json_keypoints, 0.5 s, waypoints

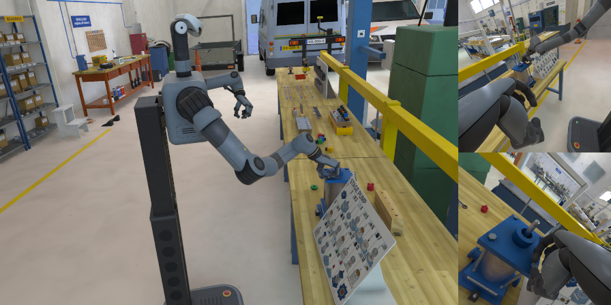R 636 -111 221, 7 -3 -100, 96 -26 7, 2, tips 17 32 108, 25 57 109, 6 44 75, -13 41 67. L 331 379 394, -33 -28 -90, -64 77 0, 10, tips 18 -28 108, 26 -65 109, 6 -44 74, -13 -40 67. Base. Camera 46 -1383 933, 11 92 -38, 99 -14 -7
{"right": {"points": [627.6, -107.7, 340.4, 625.3, -108.1, 219.9, 646.2, -113.8, 221.5], "thumb": [17.0, 32.3, 107.9], "index": [24.9, 57.2, 109.2], "middle": [5.6, 43.8, 74.9], "ring": [-13.1, 40.7, 67.1]}, "left": {"points": [370.8, 412.4, 502.1, 321.6, 390.6, 393.8, 341.0, 367.5, 393.8], "thumb": [17.7, -27.6, 108.0], "index": [25.6, -64.9, 109.0], "middle": [5.6, -43.6, 74.4], "ring": [-13.1, -40.5, 66.5]}, "base": [0.0, 0.0, 0.000]}

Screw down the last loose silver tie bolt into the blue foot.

{"right": {"points": [628.5, -104.6, 341.0, 627.1, -103.6, 220.6, 641.3, -117.6, 222.0], "thumb": [19.8, 48.5, 98.8], "index": [23.8, 41.7, 98.7], "middle": [5.6, 43.9, 70.2], "ring": [-13.2, 40.8, 62.5]}, "left": {"points": [370.9, 413.8, 501.6, 321.7, 391.9, 393.3, 341.2, 368.9, 393.3], "thumb": [18.0, -27.5, 108.0], "index": [26.1, -65.0, 109.0], "middle": [5.6, -43.7, 74.4], "ring": [-13.2, -40.4, 66.1]}, "base": [-0.1, 0.0, 0.000]}
